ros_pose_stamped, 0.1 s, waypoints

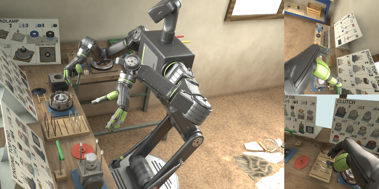R 449 -94 245, 0 57 -82, 100 -1 -1, 13, tips 15 33 124, 24 61 126, 6 61 126, -10 40 66, -21 39 59. L 475 390 430, 79 -3 -61, 19 -94 29, 96, tips 15 12 123, 21 -106 124, 4 -106 125, -13 -107 122, -28 -104 102. Base. Camera 808 1262 1186, -40 -72 -57, -91 40 14
right_pose: {position: {x: 0.4492, y: -0.0937, z: 0.2446}, orientation: {x: -0.679, y: -0.670, z: -0.213, w: 0.214}}
right_gripper: {position: 0.0128}
right_thumb: {thumb_x: 0.0152, thumb_y: 0.0329, thumb_z: 0.1242}
right_index: {index_x: 0.0237, index_y: 0.0606, index_z: 0.1256}
right_middle: {middle_x: 0.0061, middle_y: 0.0607, middle_z: 0.1257}
right_ring: {ring_x: -0.0099, ring_y: 0.0403, ring_z: 0.0657}
right_little: {little_x: -0.0214, little_y: 0.0388, little_z: 0.0593}
left_pose: {position: {x: 0.4748, y: 0.3898, z: 0.4301}, orientation: {x: 0.884, y: 0.151, z: 0.434, w: 0.091}}
left_gripper: {position: 0.0960}
left_thumb: {thumb_x: 0.0150, thumb_y: 0.0120, thumb_z: 0.1231}
left_index: {index_x: 0.0211, index_y: -0.1057, index_z: 0.1242}
left_middle: {middle_x: 0.0040, middle_y: -0.1062, middle_z: 0.1253}
left_ring: {ring_x: -0.0126, ring_y: -0.1069, ring_z: 0.1215}
left_little: {little_x: -0.0282, little_y: -0.1044, little_z: 0.1022}
base: {forward: 0.0000, left: 0.0000, turn_left: 0.000}

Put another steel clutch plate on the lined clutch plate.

right_pose: {position: {x: 0.4441, y: -0.0947, z: 0.1712}, orientation: {x: -0.676, y: -0.671, z: -0.218, w: 0.214}}
right_thumb: {thumb_x: 0.0153, thumb_y: 0.0327, thumb_z: 0.1242}
right_ring: {ring_x: -0.0100, ring_y: 0.0404, ring_z: 0.0652}
right_little: {little_x: -0.0209, little_y: 0.0382, little_z: 0.0579}
left_pose: {position: {x: 0.4749, y: 0.3891, z: 0.4301}, orientation: {x: 0.884, y: 0.151, z: 0.434, w: 0.091}}
base: {forward: -0.0001, left: -0.0001, turn_left: 0.000}
